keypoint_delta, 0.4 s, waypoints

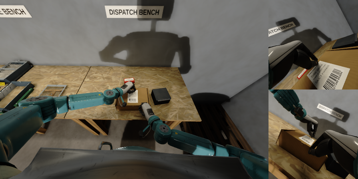R 38 549 274, -34 82 46, -8 -51 86, 0, tips 15 40 125, 16 53 126, 6 44 74. L 1 528 421, 46 82 35, -43 54 -72, 0, tips 15 -38 123, 18 -49 125, 7 -44 68. Base. Head 2 51. Camera 643, 0 78 63, 100 0 0

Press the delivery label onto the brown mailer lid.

R513529509487490509484486507t501504498i501494498m501500497 L505519497501499500501499500t500497499i500498500m500500500
